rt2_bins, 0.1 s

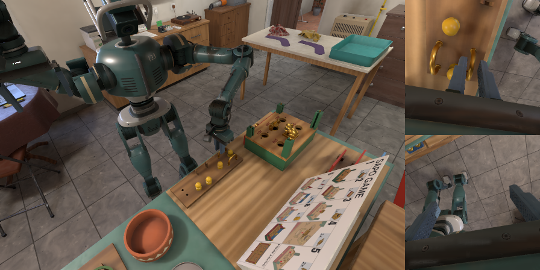R 328 -318 444, 0 0 -100, 0 -100 0, 110. L 470 151 74, 0 0 -100, -99 -17 0, 18. Base. Camera 954 -198 712, -64 36 -68, 54 84 -7

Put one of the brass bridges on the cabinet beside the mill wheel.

0 128 128 128 128 128 128 0 128 127 121 128 128 128 212 128 128 128
